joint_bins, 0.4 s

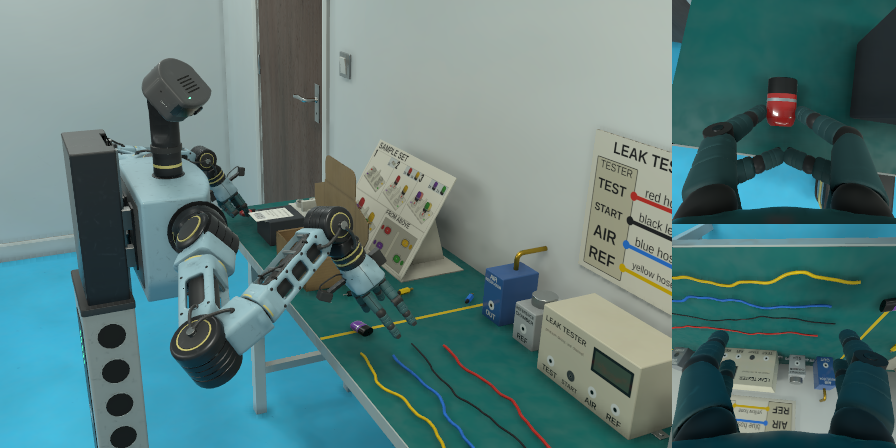R joints -47 62 73 140 77 -93 -69, 362 -421 169, 51 -9 -85, 3 100 -9, 112, tips 19 -66 131, 19 66 131, -19 66 131, -19 -66 131. L joints 94 119 -103 112 -93 53 -89, 361 558 31, 47 2 -88, 14 -99 5, 27, tips 18 18 131, 19 -25 134, -19 -7 108, -19 7 108. Torso joints 578. Base. Camera -232 -1526 831, 38 85 -36, 92 -40 1

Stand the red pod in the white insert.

128 127 127 128 127 129 128 255 128 128 128 128 128 128 128 128 128 128 128 128 148 92 126 76 169 126 202 28 129 131 128 128 128 128 128 128 128 128 128 128 129 128 128 128
